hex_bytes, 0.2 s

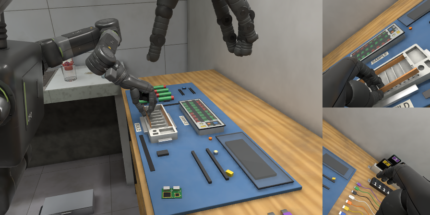R 44 69 342, 0 100 0, 98 0 21, 96, tips 15 -12 123, 21 106 124, 4 106 125, -13 107 122, -28 104 102. L -69 353 751, 10 99 -3, -96 9 -25, 0, tips 15 -40 124, 24 -53 125, 6 -54 125, -10 -43 56, -22 -42 51. Base. Camera 407, -2 41 91, 100 5 0

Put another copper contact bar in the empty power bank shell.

7FB8028028008008000008008008008008008008008008008008008008008008007E18217F77F97EB7BAFFF800800800800800800800800800800800800800800800800800800
